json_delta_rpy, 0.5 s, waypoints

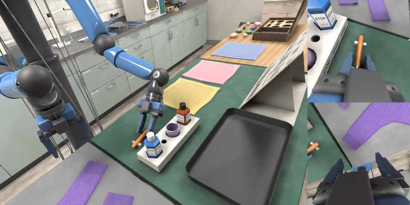R 541 -60 122, 0 0 -100, 0 -100 0, 94. L 566 181 21, 25 -67 -70, -94 -35 0, 36. Base. Camera 1055 -47 507, -71 43 -56, 59 79 -15

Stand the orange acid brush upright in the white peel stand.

{"right": {"position": {"x": -0.1, "y": 0.0, "z": 0.0}}, "left": {"position": {"x": 0.6, "y": 0.0, "z": 0.2}, "rotation": {"roll": 0.1, "pitch": 0.0, "yaw": 0.0}, "grip": 0.10}}
